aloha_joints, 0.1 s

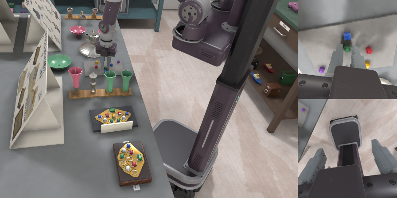R joints -23 7 15 120 0 38 23, 343 -69 334, 0 0 -100, 0 -100 0, 94. L joints 6 53 39 76 -1 13 110, 438 227 35, 0 0 -100, 91 42 0, 20. Torso joints 784. Base. Camera -296 1208 906, 32 -68 -66, -84 -52 13
[0.100, 0.920, 0.675, 1.319, -0.010, 0.226, 1.913, 0.21, -0.402, 0.127, 0.256, 2.094, -0.001, 0.666, 0.402, 1.00, 0.784, 0.000, 0.000, 0.000]

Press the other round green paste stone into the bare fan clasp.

[0.100, 0.945, 0.673, 1.300, -0.010, 0.220, 1.914, 0.21, -0.402, 0.127, 0.256, 2.094, -0.001, 0.666, 0.402, 1.00, 0.784, 0.000, 0.000, 0.000]
